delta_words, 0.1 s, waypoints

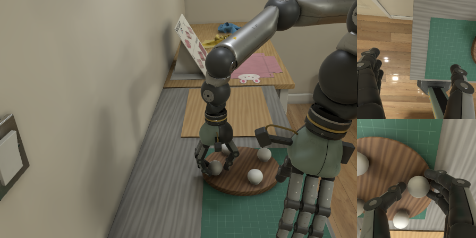R 72 569 804, 0 100 0, -100 0 -3, 45, tips 0 -29 145, 23 23 145, 0 34 147, -23 25 146. L 160 396 442, -26 97 4, 11 -1 99, 126, tips 0 76 145, 23 -74 147, 0 -74 147, -23 -74 147. Base. Camera 617, -3 45 89, 100 7 0

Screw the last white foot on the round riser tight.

R left 3 away 2 ccw 54 open 6t500495500i500509501m500500499r500508501 L right 0 tipaway 0 B499500500
